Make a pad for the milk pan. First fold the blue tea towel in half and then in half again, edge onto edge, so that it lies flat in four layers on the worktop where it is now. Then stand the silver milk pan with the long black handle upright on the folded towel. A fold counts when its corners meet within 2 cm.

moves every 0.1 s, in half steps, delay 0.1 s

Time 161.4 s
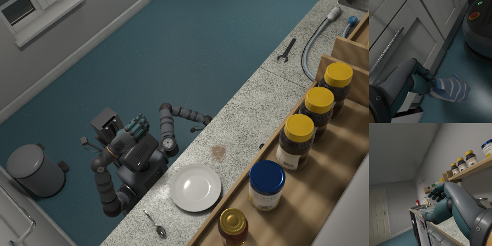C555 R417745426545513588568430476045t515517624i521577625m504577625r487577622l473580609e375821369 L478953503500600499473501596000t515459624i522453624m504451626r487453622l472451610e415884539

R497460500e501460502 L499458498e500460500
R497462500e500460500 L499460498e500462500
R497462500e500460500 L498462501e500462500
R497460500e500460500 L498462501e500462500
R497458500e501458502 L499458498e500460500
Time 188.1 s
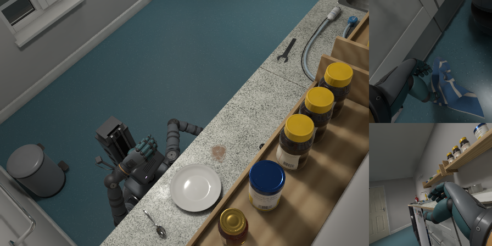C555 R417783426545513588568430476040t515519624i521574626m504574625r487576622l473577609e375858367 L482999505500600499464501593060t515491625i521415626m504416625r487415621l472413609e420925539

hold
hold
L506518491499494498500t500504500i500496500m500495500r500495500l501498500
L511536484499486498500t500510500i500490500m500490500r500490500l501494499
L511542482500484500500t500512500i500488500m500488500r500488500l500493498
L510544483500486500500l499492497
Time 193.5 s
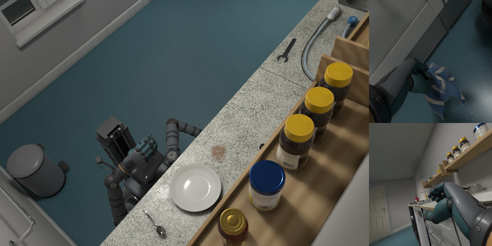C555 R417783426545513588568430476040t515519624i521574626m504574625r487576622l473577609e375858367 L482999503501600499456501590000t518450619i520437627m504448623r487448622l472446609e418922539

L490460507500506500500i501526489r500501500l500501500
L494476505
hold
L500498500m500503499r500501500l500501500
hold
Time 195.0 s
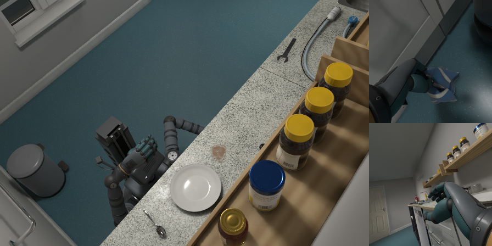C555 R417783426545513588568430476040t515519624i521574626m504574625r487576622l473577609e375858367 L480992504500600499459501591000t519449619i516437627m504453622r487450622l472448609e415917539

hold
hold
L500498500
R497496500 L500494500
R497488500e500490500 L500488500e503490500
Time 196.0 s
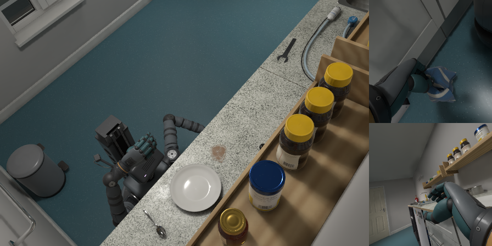C555 R417777426545513588568430476040t515519624i521574626m504574625r487576622l473577609e375852367 L480987505500600499459501591000t519449619i516436627m504453622r487450622l472448609e415911539

R499454498e501456504 L500452500e500456500
R497450500e500454510 L500448500e497454500
R497450500e500454510 L499450498e497456500
R498456501e500458503 L499456498e500458500
R498458501e500458500 L498458501e500458500
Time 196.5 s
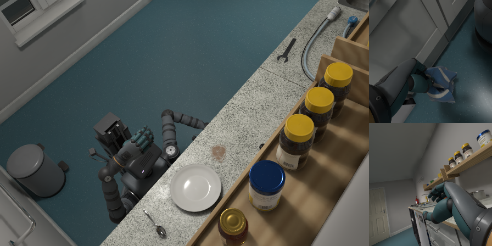C555 R417764426545513588568430476040t515519624i521574626m504574625r487576622l473577609e375840368 L480974504500600499459501591000t519449619i516436627m504453622r487450622l472448609e415899539

R497460500e500460497 L498458501e500458500
R496460498e500460497 L500458500e500460500
R496456498e500458503 L500456500e500458500
R497458500e500458503 L500458500e500458500
R498462501e500462497 L500462500e500462500
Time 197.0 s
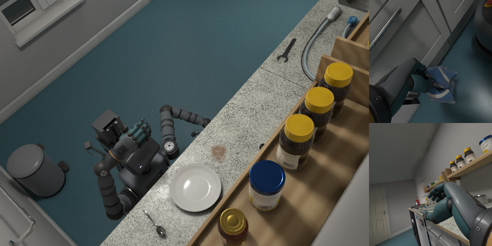C555 R417752426545513588568430476040t515519624i521574626m504574625r487576622l473577609e375828368 L480962505500600499459501591000t519449619i516436627m504453622r487450622l472448609e415887539

R499460498e500460497 L500460500e500460500
R499456498e501458502 L499456498e500458500
R497458500e500458500 L499456498e500458500
R497458500e500458500 L500456500e500458500
R496458498e500460497 L500458500e500458500
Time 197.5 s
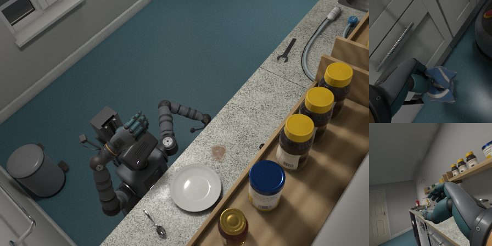C555 R417741426545513588568430476040t515519624i521574626m504574625r487576622l473577609e375816368 L480950504500600499459501591000t519449619i516436627m504453622r487450622l472448609e415876539

R497458500e500458500 L500456500e500458500
R497460500e500460500 L500458500e500458500
R497460500e500460500 L497460500e500460500
R497458500e501458502 L497458500e500458500
R497458500e500460500 L500458500e500458500
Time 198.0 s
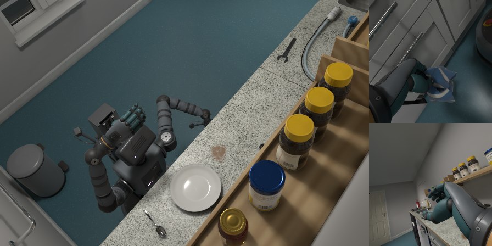C555 R417729426545513588568430476040t515519624i521574626m504574625r487576622l473577609e375805368 L480939505500600499459501591000t519449619i516436627m504453622r487450622l472448609e415864539

R497458500e500458500 L500456500e500460500
R498456497e501458502 L499454498e500458500
R496458498e500460500 L499458498e500458500
R497460500e500460500 L500460500e500460500
R497462500e500462497 L500460500e500460500
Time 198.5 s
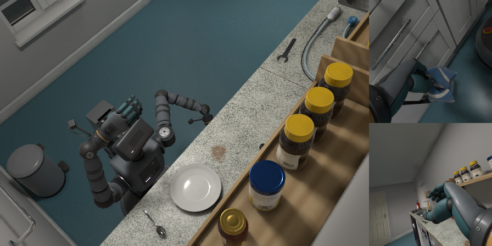C555 R417717426545513588568430476040t515519624i521574626m504574625r487576622l473577609e375793369 L480927504500600499459501591000t519449619i516436627m504453622r487450622l472448609e415852539

R497460500e502460499 L500460500e500460500
R496456498e500458503 L497456500e500458500
R497458500e500458503 L497456500e500458500
R497460500e500460500 L500458500e500460500
R499460498e500460500 L500460500e500460500
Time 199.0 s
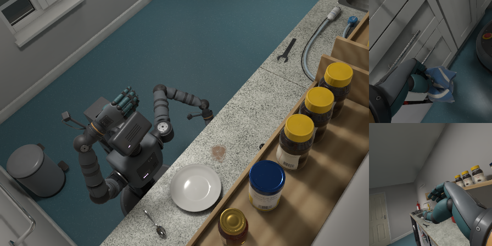C555 R417706426545513588568430476040t515519624i521574626m504574625r487576622l473577609e375781369 L480915505500600499459501591000t519449619i516436627m504453622r487450622l472448609e415841539

R499462498e500462497 L499462498e500462500
R496460498e502460499 L497460500e500460500
R496458498e500460500 L498458501e500458500
R497458500e500458500 L500456500e500460500
R497458500e500458500 L499458498e500460500
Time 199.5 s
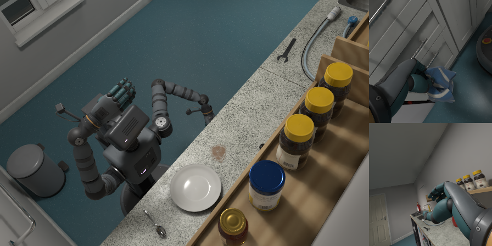C555 R417695426545513588568431476040t515519624i521574626m504574625r487576622l473577609e375770368 L480904505500600499459501591000t519449619i516436627m504453622r487450622l472448609e415829539

R497462500e500462497 L499460498e500460500
R497468500e501466492 L497466500e503462500
R496472498e500470487 L500472500e503468500
R496478498e500478493 L500478500e503478500
R497486500e499486498 L499484498e500486500
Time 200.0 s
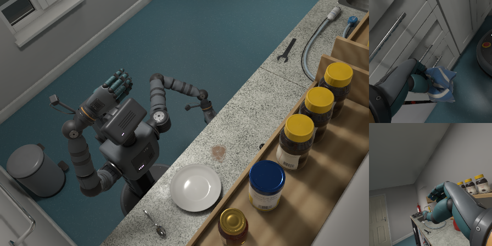C555 R417685426545513588568430476040t515519624i521574626m504574625r487576622l473577609e375760367 L480894505500600499459501591000t519449619i516436627m504453622r487450622l472448609e415819539

R497492500 Le500494500
hold
hold
hold
hold
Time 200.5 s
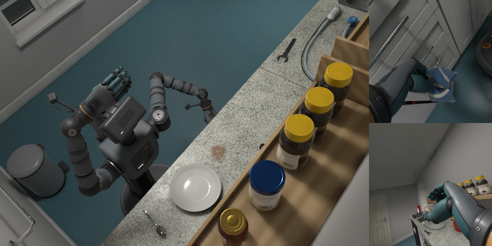C555 R417683426545513588568430476040t515519624i521574626m504574625r487576622l473577609e375758366 L480893504500600499459501591000t519449619i516436627m504453622r487450622l472448609e415817539

R497496500 L498494501
R497488500e500490500 L498486501e500488500
R496480498e500480497 L499478498e500478500
R496474498e500474497 L499472498e503472500
R498466497e502468499 L499466498e500466500
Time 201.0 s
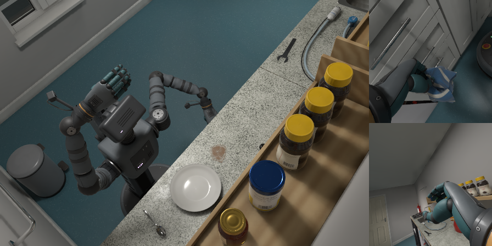C555 R417681426545513588568430476040t515519624i521574626m504574625r487576622l473577609e375755367 L480890505500600499459501591000t519449619i516436627m504453622r487450622l472448609e415814539

R497460500e501460502 L500460500e500460500
R497454500e500456507 L498452501e500456500
R497448500e501452514 L497446500e497454500
R497452500e500456507 L499452498e497458500
R496458501e500458500 L500458500e500460500
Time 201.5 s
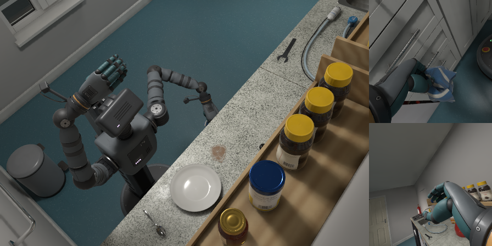C555 R417669426545513588568431476040t515519624i521574626m504574625r487576622l473577609e375744368 L480878505500600499459501591000t519449619i516436627m504453622r487450622l472448609e415803539

R496456498e500458500 L498456501e500458500
R496456498e500458500 L497456500e500456500
R497458500e500458500 L499458498e500458500
R497458500e500458500 L499458498e500458500
R496458498e501458502 L499456498e500458500
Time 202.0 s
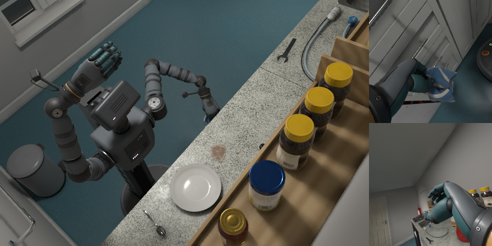C555 R417656426545513588568430476040t515519624i521574626m504574625r487576622l473577609e375732368 L480866505500600499459501591000t519449619i516436627m504453622r487450622l472448609e415791539

R496460498e500460500 L497458500e500458500
R497462500e500462497 L497460500e500460500
R497458500e500460500 L498458501e500460500
R496458498e500460500 L500458500e500460500
R497458500e501458502 L499456498e500460500
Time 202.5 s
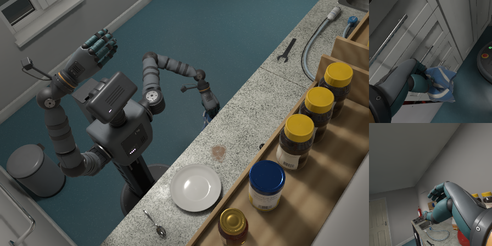C555 R417645426545513588568430476040t515519624i521574626m504574625r487576622l473577609e375720368 L480854505500600499459501591000t519449619i516436627m504453622r487450622l472448609e415780539

R496460498e502460499 L499458498e500460500
R494458499e500460500 L497458500e500458500
R496456498e500458503 L497456500e500458500
R497460500e500460500 L499458498e500460500
R497460500e500460500 L500460500e500460500
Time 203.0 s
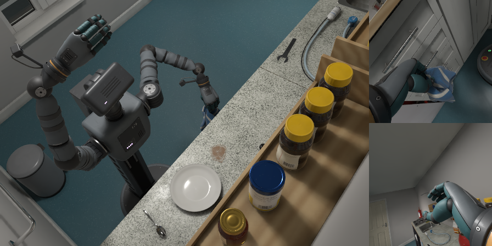C555 R417633426545513588568430476040t515519624i521574626m504574625r487576622l473577609e375709369 L480843505500600499459501591000t519449619i516436627m504453622r487450622l472448609e414768539

R496458498e501460502 L498458501e500460500
R497458500e501460502 L497458500e500458500
R497460500e502460499 L499458498e500460500
R496458498e500460500 L499458498e500458500
R496460498e499460498 L497460500e500460500
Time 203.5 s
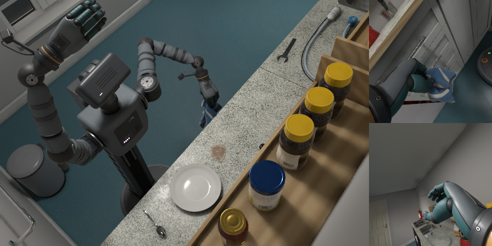C555 R417622426545513588568430476040t515519624i521574626m504574625r487576622l473577609e375697369 L480831505500600499459501591000t519449619i516436627m504453622r487450622l472448609e415757539

R496460498e500460500 L497458500e500460500
R496460498e502462499 L497460500e500460500
R497460500e500460500 L499460498e500460500
R497460500e500460500 L499458498e500460500
R494462499e500462497 L499460498e500460500
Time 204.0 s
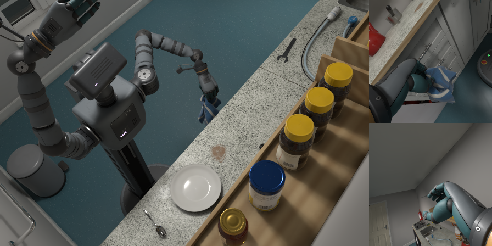C555 R418611426545513588568431476040t515519624i521574626m504574625r487576622l473577609e375686368 L480820505500600499459501591000t519449619i516436627m504453622r487450622l472448609e415745539

R494468499e500466490 L497468500e503464500
R496476498e500472487 L498476501e503470500
R498484497e501482494 L497482500e503482500
R496492498e500492500 L499490498
hold
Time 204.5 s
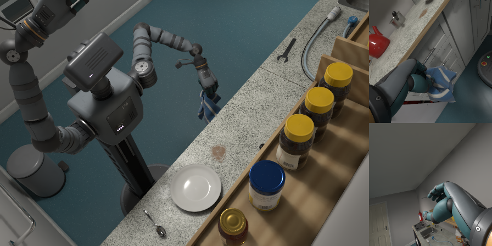C555 R417603426545513588568431476040t515519624i521574626m504574625r487576622l473577609e375678366 L480812505500600499459501591000t519449619i516436627m504453622r487450622l472448609e415736539

hold
hold
L500482497
L503466498499502498500
R496498498 L506452495
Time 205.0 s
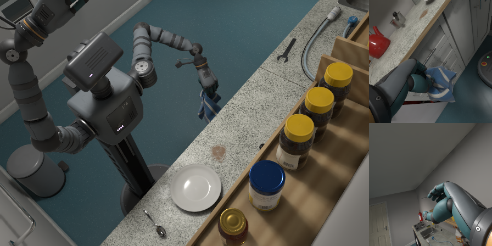C555 R417603426545513588568430476040t515519624i521574626m504574625r487576622l473577609e375677366 L480811504501600499459501591000t519449619i516436627m504453622r487450622l472448609e415736539

L508440494497502500500
L511434494496504498500
L512430493496504498500
L512430493496502498500
L514430492494502499500
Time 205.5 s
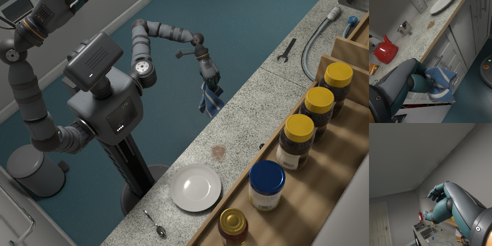C555 R417602426545513588568430476040t515519624i521574626m504574625r487576622l473577609e375677366 L484794503502600496462504592000t519449619i516436627m504453622r487450622l472448609e414731539

L514430492494504499500
L516430491493504498500
L517430490492502496500
L517432490492502496500m500502499
L518432491492504496500
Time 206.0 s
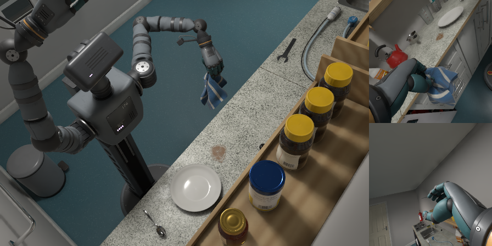C555 R417602426545513588568430476040t515519624i521574626m504574625r487576622l473577609e375677366 L488775501504599490464511593000t519449619i516436627m504453622r487450622l472448609e417728539

L520432490490504497500
L520434487490502497500m501502499r500501500l500501500
L522436483489502496500
L525438479489504496500
L527440475490504497500
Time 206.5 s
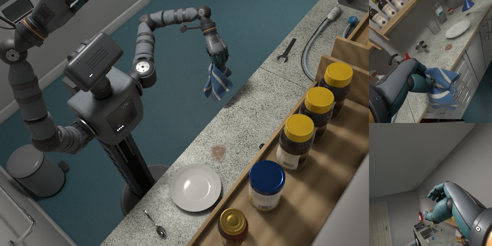C555 R417602426545513588568430476040t515519624i521574626m504574625r487576622l473577609e375677366 L495756497507598481468520592000t520449619i516437627m504453622r487450622l472448609e424727539

L532446469493506498500
L534452462496510498500
L537458455496512498500
L537464453496510498500
L537470450496510498500
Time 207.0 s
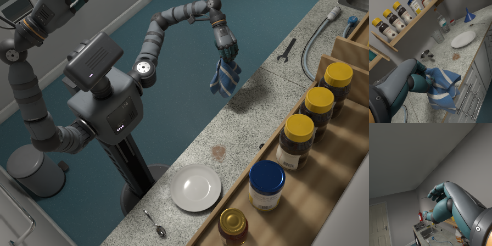C555 R417602426545513588568430476040t515519624i521574626m504574625r487576622l473577609e375677366 L504742487507596475475526593000t520449619i516437627m505453622r487451622l472449609e440725537

L539474449496512498500
L539478446497512500500
L538482444500512500500
L538488444502514499500
L540492443503514498500
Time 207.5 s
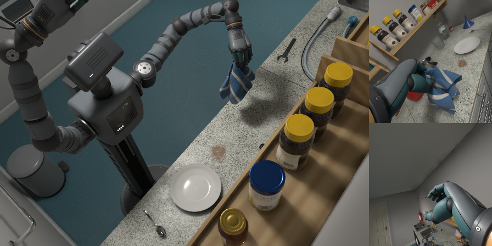C555 R417602426545513588568430476040t515519624i521574626m504574625r487576622l473577609e375677366 L516736472504596472486528595000t520449619i516437627m505453622r487451622l472449609e461728528

L538496444504514499500
L534496445503512500500
L529498451503510500500
L523498461502510499500
L517498470502508499500
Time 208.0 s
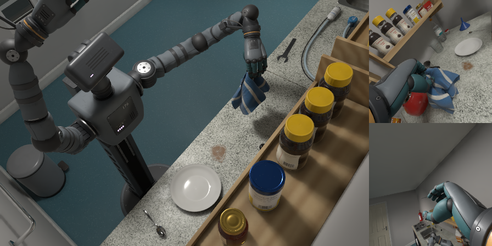C555 R418602425545513588568431476040t515519624i521574626m504574625r487576622l473577609e375677367 L527735457500597474498526597000t520449619i516437627m505453622r487451622l472449609e480734508

L512498476502506499500
L505498486
hold
hold
hold
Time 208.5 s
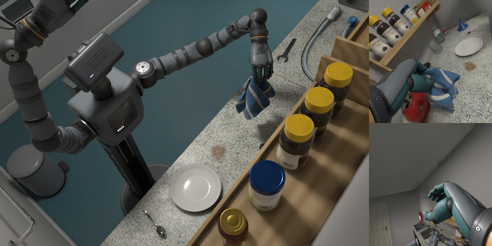C555 R417602426545513588568430476040t515519624i521574626m504574625r487576622l473577609e375677367 L530735452499597475502525597000t520449619i516437627m505453622r487451622l472449609e485733500

hold
L494498499
L492498499
hold
hold
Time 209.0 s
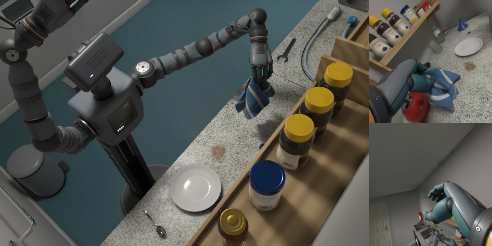C555 R417602426545513588568430476040t515519624i521574626m504574625r487576622l473577609e375677367 L530735452499597475502525597000t520449619i516437627m505453622r487451622l472449609e484733500

hold
hold
hold
hold
hold
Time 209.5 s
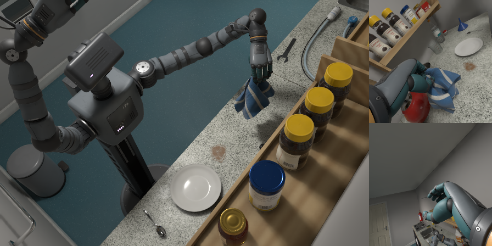C555 R417602426545513588568430476040t515519624i521574626m504574625r487576622l473577609e375677367 L530735452499597475502525597000t520449619i516437627m505453622r487451622l472449609e484733500

hold
hold
hold
hold
hold
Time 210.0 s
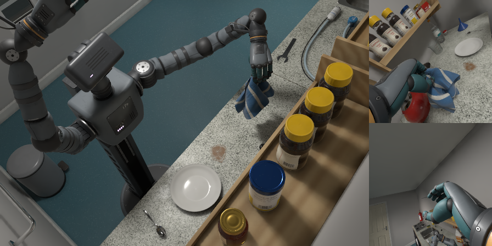C555 R417602426545513588568430476040t515519624i521574626m504574625r487576622l473577609e375677367 L530735452499597475502525597000t520449619i516437627m505453622r487451622l472449609e484733500

hold
hold
hold
hold
hold
hold
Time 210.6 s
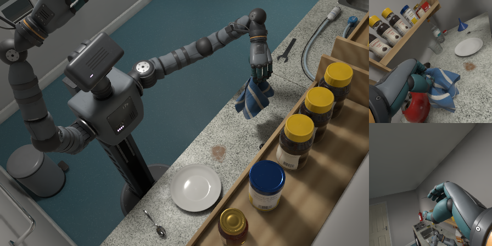C555 R417602426545513588568430476040t515519624i521574626m504574625r487576622l473577609e375677367 L530735452499597475502525597000t520449619i516437627m505453622r487451622l472449609e484733500

hold
hold
hold
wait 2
R513520488501500504500t500498500i500502500m500502500r500502500l500502500
R532542476500500510500m500503500
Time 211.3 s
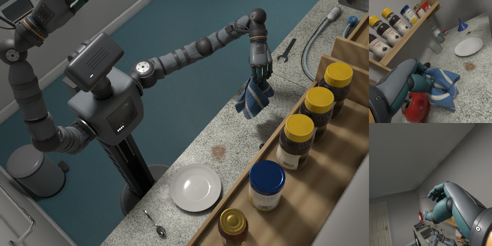C555 R418603426545513588568431476040t515519624i521574626m504574625r487576622l473577609e375677367 L530735452499597475502525597000t520449619i516437627m505453622r487451622l472449609e484733500

R548560464499500516500t500498500i500502500
R557570460499500518500
R559574459500500520500
R557574460500500520500
R557576463499500518500
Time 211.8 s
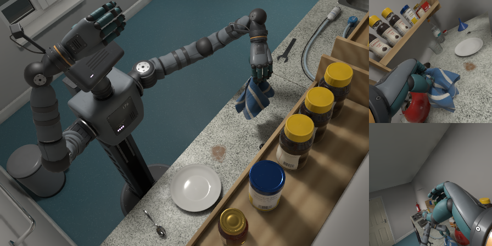C555 R433621415542520588578443475045t515517624i521576626m504577625r487577622l473579609e379687356 L530735452499597475502525597000t520449619i516437627m505453622r487451622l472449609e484733500

R555578464499500518500
R549584466499498523500
R543590471501496524500
R536596478501494524500
R531598482502494523500
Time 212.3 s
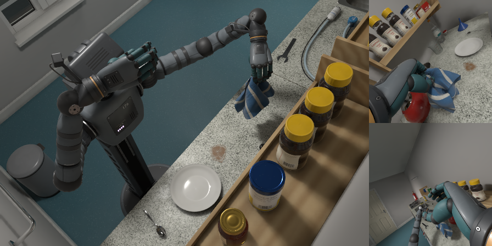C555 R448645406535528589589461477045t515517624i521576626m504577625r487577622l473579609e384700347 L530735452499597475502525597000t520449619i516437627m505453622r487451622l472449609e484733501

R528598484502494523500
R528598484501494524500
R528600484501494524500
R526602485501494524500
R522602486492498519500
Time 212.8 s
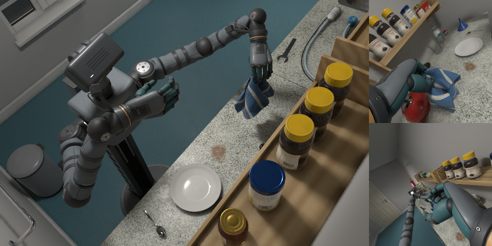C555 R457674401523532592597483482045t515517624i521576626m504577625r487577622l473579609e386715340 L530735452499597475502525597000t520449619i516437627m505453622r487451622l472449609e484733501

R518598487481500514500e494526492
R516598488471502511500
R514598489467504509500
R513600490467502509500
R514600489467502509500
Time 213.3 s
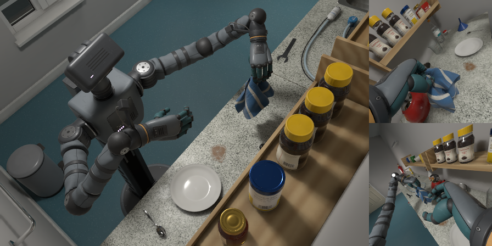C555 R463703398519554582598492483045t515517624i521576626m504577625r487577622l473579609e384723338 L530735452499597475502525597000t520449619i516437627m505453622r487451622l472449609e484733501

R514600489467504509500
R513598490467504509500
R513598490466502508500
R513600490466502508500
R513602490467504509500
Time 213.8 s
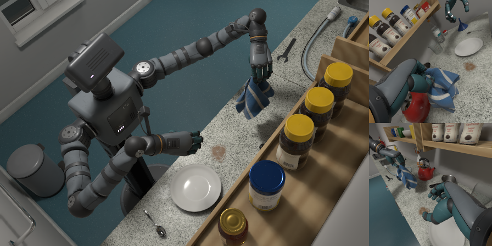C555 R467732394514578560598496483045t515517624i521576626m504577625r487577622l473579609e385727337 L530735452499597475502525597000t520449619i516437627m505453622r487451622l472449609e484733500

R514600492467504509500
R512594493469504508500e520506507
R512586493473502507500
R509572496476502505500
R506556495481502504500
